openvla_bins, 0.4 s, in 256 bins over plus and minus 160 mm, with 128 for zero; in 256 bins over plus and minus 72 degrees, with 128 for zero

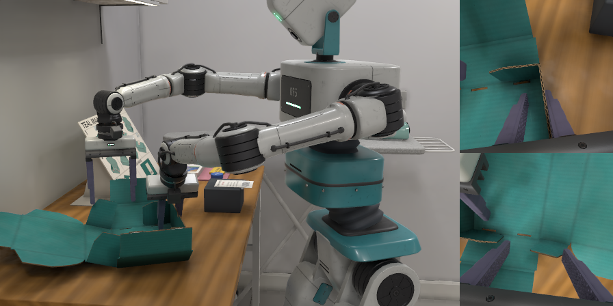R -316 121 1450, 0 98 21, -97 5 -26, 95. L -167 194 1459, -14 77 62, 97 -4 26, 30. Base. Camera 519, 0 -98 -21

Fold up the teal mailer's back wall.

138 127 131 128 128 128 180 128 128 128 128 128 128 59 128 128 128
